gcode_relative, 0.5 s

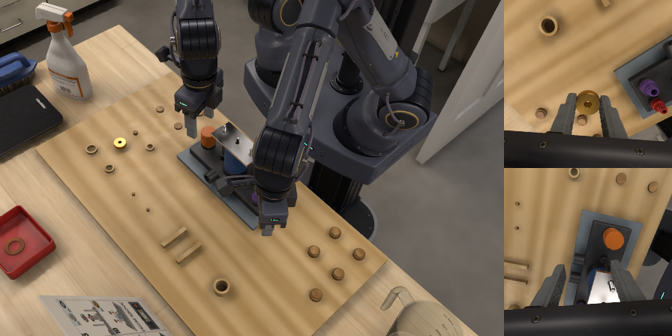R 423 -60 182, 0 1 -100, -95 -31 0, 57. L 469 197 147, 0 0 -100, -62 -78 0, 29. Base. Camera 873 507 1014, -44 -39 -81, -73 68 6

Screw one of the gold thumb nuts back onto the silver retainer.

T1 G91 G1 X67.2 Y-109.9 Z-58.7 A0.0 B0.0 C25.4 S48.6
T2 G91 G1 X-51.7 Y-83.1 Z61.7 A-0.2 B0.0 C6.3 S0.0
